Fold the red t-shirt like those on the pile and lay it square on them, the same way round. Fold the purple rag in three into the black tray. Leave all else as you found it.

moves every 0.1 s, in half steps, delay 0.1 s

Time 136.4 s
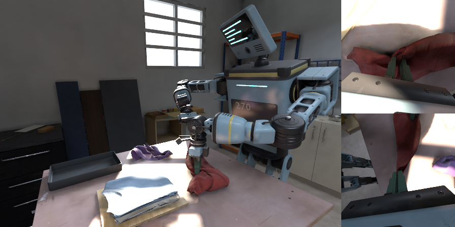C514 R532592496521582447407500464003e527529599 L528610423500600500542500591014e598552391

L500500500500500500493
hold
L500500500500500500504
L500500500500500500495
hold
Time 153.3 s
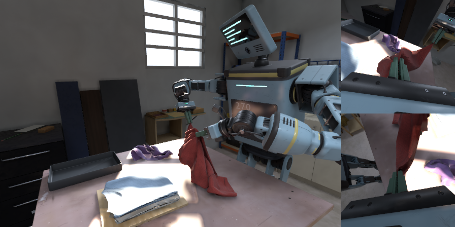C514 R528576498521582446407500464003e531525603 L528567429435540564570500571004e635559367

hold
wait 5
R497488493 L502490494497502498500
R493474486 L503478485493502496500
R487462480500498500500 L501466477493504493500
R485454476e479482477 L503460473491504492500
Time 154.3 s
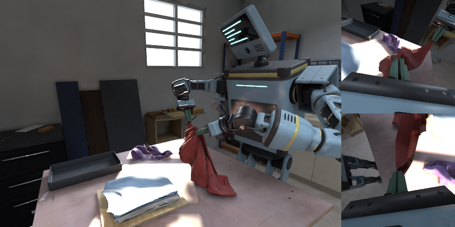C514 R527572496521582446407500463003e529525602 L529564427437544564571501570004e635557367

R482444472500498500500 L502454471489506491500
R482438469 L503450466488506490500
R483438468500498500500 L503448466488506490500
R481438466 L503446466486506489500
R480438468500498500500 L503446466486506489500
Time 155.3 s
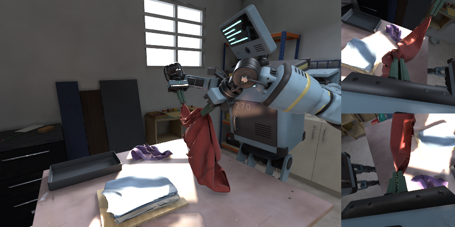C514 R516542477523582448409500459003e516513581 L531539408456569558579500561004e625533364

R460490441500492500500e476488434 L508500451488506492500
R461492439500492500500e479492434 L508504451489506491500
R467492445499494502500 L509502456488508492500
R477504459499496502500 L513512465487510494500
R498526484 L523532491487516494500
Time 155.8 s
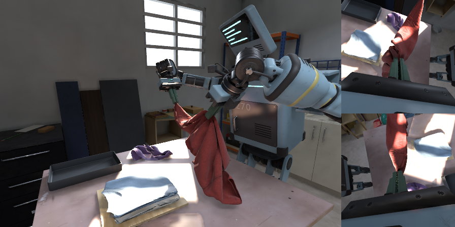C514 R505540461527582450412500453003e510510561 L534540395466578552584501554004e623528364

R518546509 L533550512484522495500
R530558524500502500500 L540560523484526495500
R533560526498504499500 L540560526486526496500
R534558524e509516537 L539560525486526496500e514516497
R533558523500502500500 L539560525486526496500e512514496
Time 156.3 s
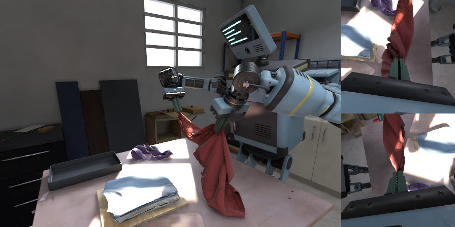C514 R513555465526582449411500454003e511516569 L544556400481587546594503534004e626533363

R533558523 L539560525486526496500e511516498
R533562526 L540562523486526496500
R533558526500502500500 L537558524488526497500
R534560524 L539562525487524494500
R533558523500502500500 L538560522486524496500
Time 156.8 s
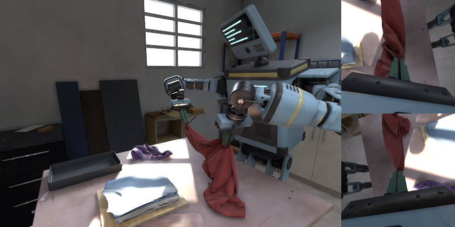C514 R521570472525582448410500456003e513521576 L553571406493592539599502512004e629537363

R533558523500504500500 L538558522485526497500
R533556523 L540556523487528499500
R533552523500502500500 L539554525486530503500
R534548524500504500500 L539554525485530505500
R534548524e510510518 L540552526485530505500e507512500
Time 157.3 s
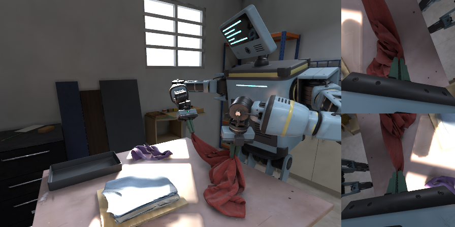C514 R531586479524582447409500459003e516528583 L565588414502597524599502483004e631544364

R534548524500504500500 L540552526485530505500e504510500
R533548523 L539552525485532505500
R534548524501504498500 L539552525485532505500
R534548524 L537550524484530506500
R531544522500502500500 L535548523487528506500
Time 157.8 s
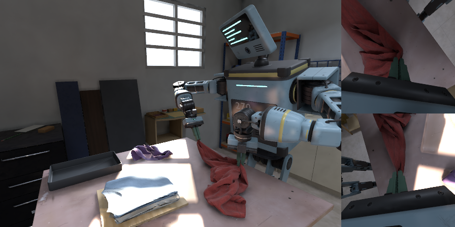C514 R541599485522582447408500462003e519532588 L575603421502600508589502455004e631548365

R527540520500504500500 L532542521488526504500
R522532514 L525534516491522503500
R517524511 L517526514493516503515
R508512505 L509514508
L503504502
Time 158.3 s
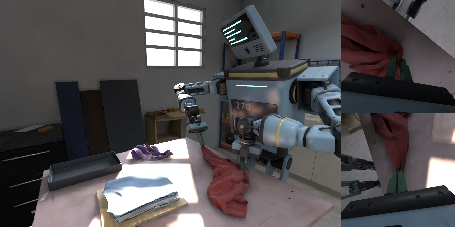C514 R546607489521582447407500463003e521535589 L581611425500600500580500440019e631552366

hold
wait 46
L500500500500500500518
hold
hold
hold
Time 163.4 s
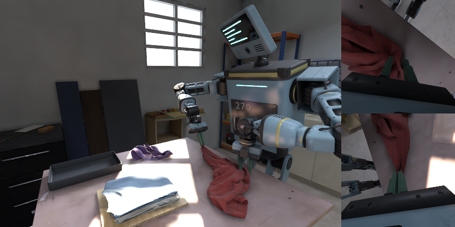C514 R546607489521582447407500463003e521535589 L581611425500600501580500440035e631552366

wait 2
L500498500
L503486499
L504470498
L508456495
L512444493498500499505
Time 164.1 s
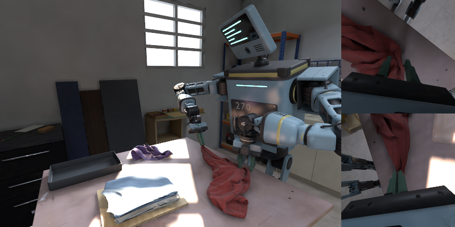C514 R546607489521582447407500463003e521535589 L582605424500600501580501440037e632549365

L513434487498492499500
L515432481500484500508
L514436478500482500500
L514442478500484500503
L512454482501486498500
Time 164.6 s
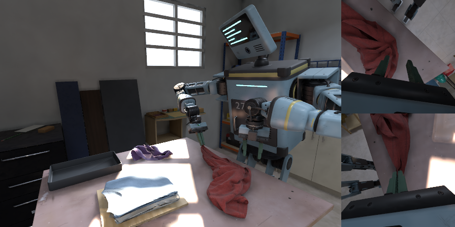C514 R546607489521582447407500463003e521535589 L586588420499600500587501451050e636540361

L509466487501490498500
L504482493498494499500
hold
L500500500500500500500
hold
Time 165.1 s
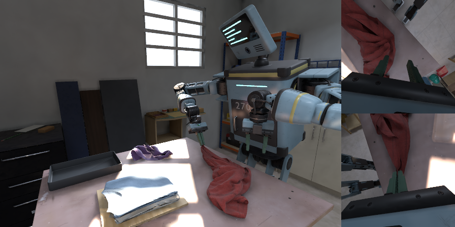C514 R546607489521582447407500463003e521535589 L588583418500600500589500455050e638538360

hold
hold
hold
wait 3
L483504501500498500500
L466510502
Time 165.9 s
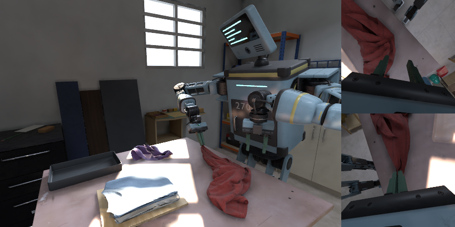C514 R546607489521582447407500463003e521535589 L586583418500600500590500456050e637538360

L450514503500496500500e464502512
L437516505500494500500
L428516504500494500500
L421520504500494500497
L419520504499492502500
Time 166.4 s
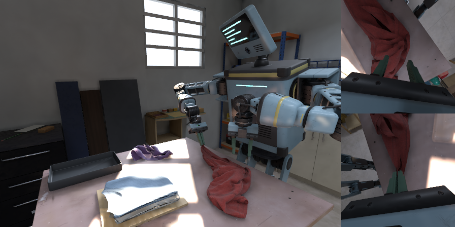C514 R546607489521582447407500463003e521535589 L571587418501600500591500460049e627539364

L419520504499492502500
L426518504500494500500
L433516504500496500500
L446514503499496502500
L461510501499496502500
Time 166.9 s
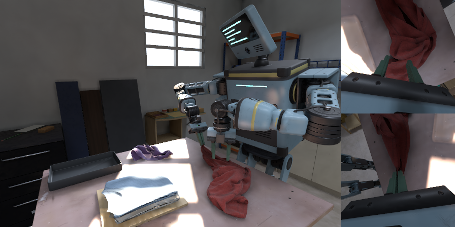C514 R546607489521582447407500463003e521535589 L549592420501600500594499465047e611542374

L480504501
hold
hold
hold
L501510503
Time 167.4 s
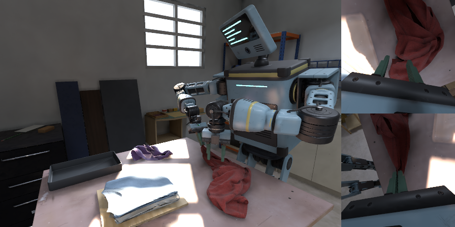C514 R546607489521582447407500463003e521535589 L547593420500600500594500466047e609542376

L500522507502502501497
L501532513
L502540516500504500500
L502546518
L502550518500504500497e496518509
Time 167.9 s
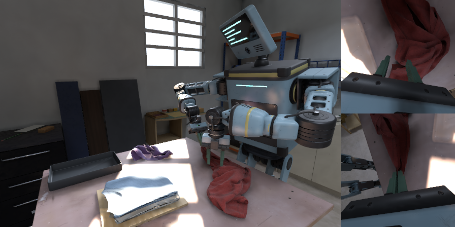C514 R546607489521582447407500463003e521535589 L547602423500600500593500464044e609547377

L503550514
L502544508
L501536506
L501526503
L502516501
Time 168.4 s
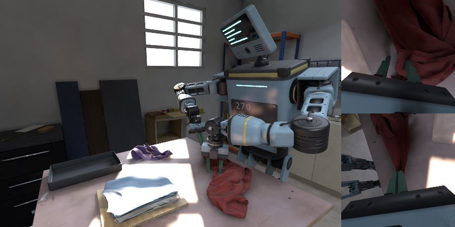C514 R546607489521582447407500463003e521535589 L547612425500600500593500463041e608551379

hold
L502508501500500500491
hold
R500500500
hold
L499506502501500503492
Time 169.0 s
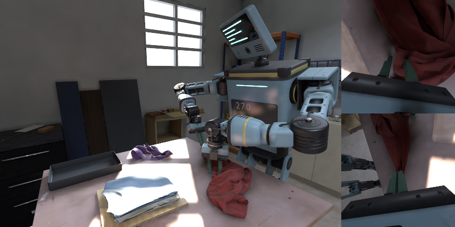C514 R546607489521582447407500463003e521535589 L548613425501600500593499463032e608551380

hold
L499506502502500501497
hold
L499506502502500501490
L499506502501500503490
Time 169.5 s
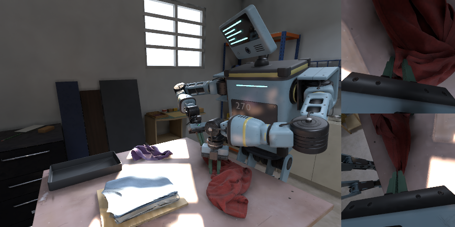C514 R546607489521582447407500463003e521535589 L548613425501600500593499463016e608552380

L498506499501500503503
hold
L500506500
L500506500500500500492
hold
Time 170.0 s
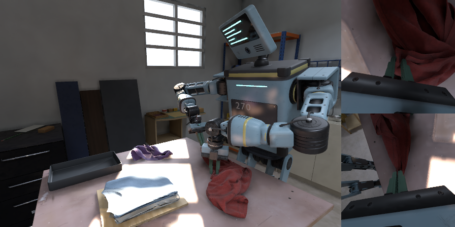C514 R546607489521582447407500463003e521535589 L547613426500600500593500463015e608552380

hold
L500506500
L500506500500500500495
hold
hold
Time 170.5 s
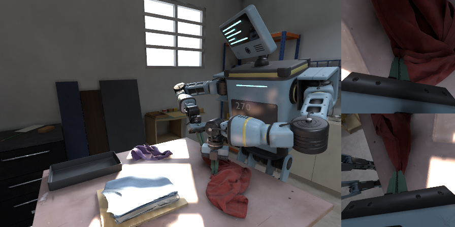C514 R546607489521582447407500463003e521535589 L548613425501600500593499463002e608552380

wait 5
R496490500 L498492499502496501500
R494480498 L496478495504494500500
R492468497 L495460492504492500500
R489462498 L495448490504490498500
R488454500 L493438488507488497500
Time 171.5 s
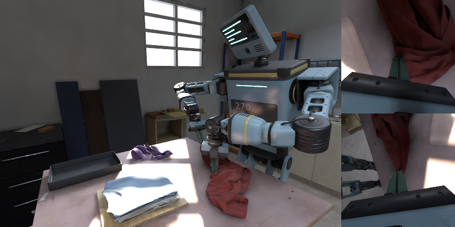C514 R545602489521582447407500463003e521533591 L547607424500600502594501467002e609549378

R488450497 L492434487507486497500
R486450496 L493432488507484497500
R484448495e501476503 L494432487507484497500
R480444490500498500500e496474495 L499434483510480499500
R476442485500494500500 L501438479514476500500
